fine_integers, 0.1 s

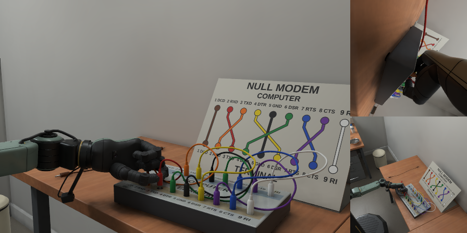R 245 -494 72, -68 -71 -16, 71 -70 6, 0, tips 22 43 129, 25 67 131, 8 54 80, -13 49 73. Base. Camera -465 -399 326, 97 -17 -17, -17 -99 0
24518,-49355,7155,19132,7530,-15818,0,2163,4317,12881,2488,6729,13085,808,5357,7995,-1327,4918,7342,0,0,0

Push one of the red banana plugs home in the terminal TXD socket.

24497,-49388,6971,19045,7522,-15876,572,2254,3894,12811,2342,7545,13030,809,5193,9063,-1336,4843,7913,-3,1,-3
